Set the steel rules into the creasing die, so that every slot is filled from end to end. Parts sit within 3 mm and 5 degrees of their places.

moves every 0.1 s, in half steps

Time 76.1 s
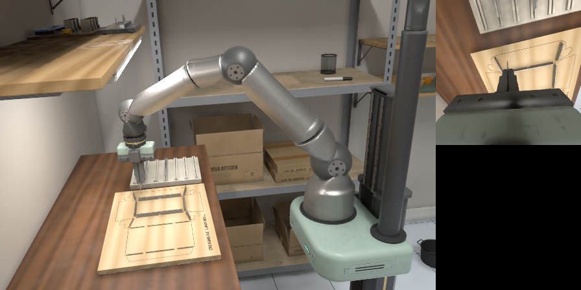C521 R432634521500600500600500500001e513541498

R492500392498506499500
R494500394498506499500
R494500396500506500500
R497506410
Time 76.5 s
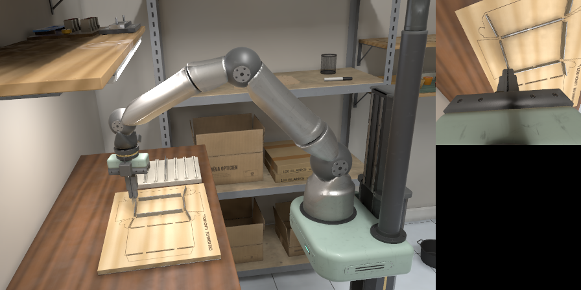C521 R431634497500600500600500495001e514540488

R497516430500502500500
R497524453
R499528472499502502500
R498524489
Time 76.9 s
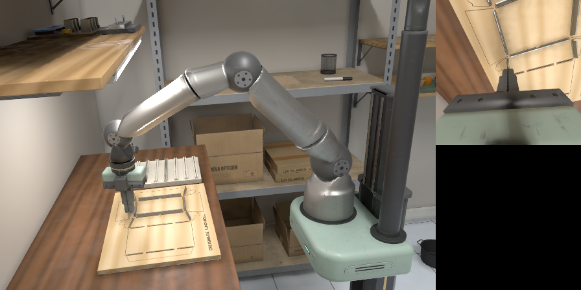C521 R431639486500600500600500494001e513542483

R500514497
R500510500
R500508500
R500506500
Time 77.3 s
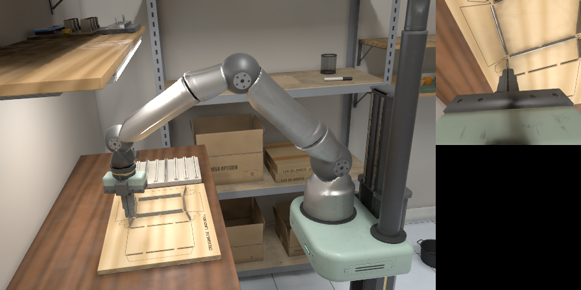C521 R431642486500600500600500493001e512543482

R500504500
hold
R500502500
hold
hold
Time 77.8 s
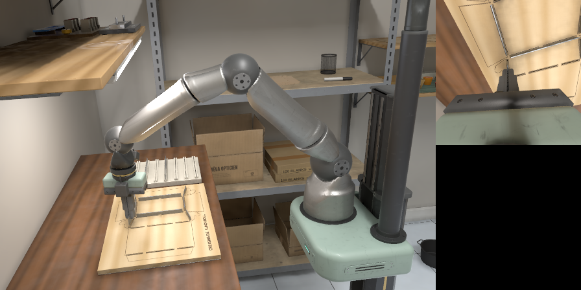C521 R431643486500600500600500493001e512543482

hold
R500502500
hold
R500504500499500502500
R500504500
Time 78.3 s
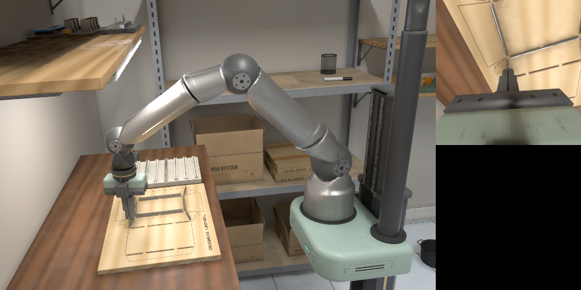C521 R431643486499600499600501493001e512543482

R500506500
R500510500
R500512500
R500512500
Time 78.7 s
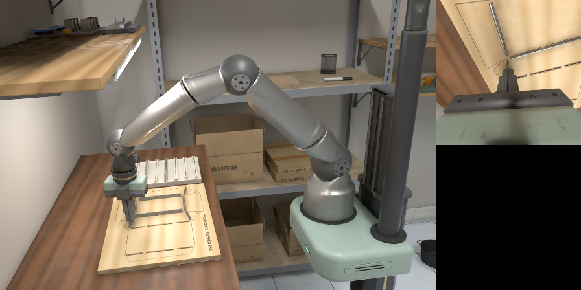C521 R431646486499600499600501493001e511544482

R500510500
R500510500
R500508500
hold
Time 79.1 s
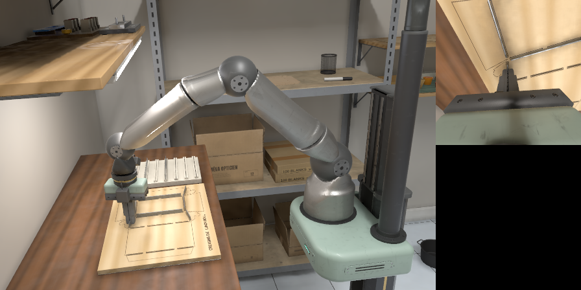C521 R431647486499600499600501493001e511545482

hold
R500502500500500500515
hold
hold
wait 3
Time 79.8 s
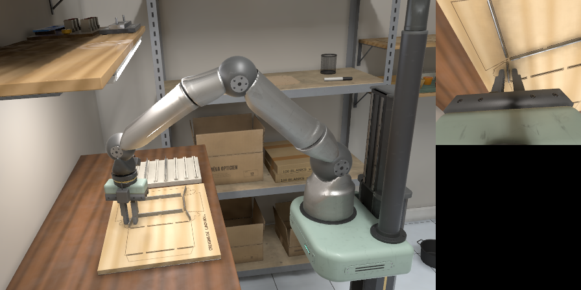C521 R431648486499600499600501493016e511545482

R500478500
R500458500
R501452506
R499458514
